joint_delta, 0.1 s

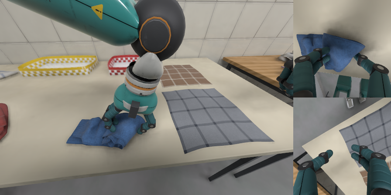R joints 62 90 -60 120 91 -79 -25, 367 -355 927, 0 -1 -100, 33 94 -1, 45, tips 0 -31 146, 12 30 147, -12 30 147. L joints 88 27 -95 102 -102 85 2, 352 52 807, 2 28 -96, -7 -96 -28, 57, tips 0 37 146, 12 -37 147, -12 -37 147. Torso joints 484. Base. Head 0 40. Camera 193 0 1050, 77 0 -64, 0 -100 0

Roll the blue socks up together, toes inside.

R500500500500500500500501t500500500i500500500m500500500 L503492496491505511499486t500489498i500508499m500508499 B500500500 E500500
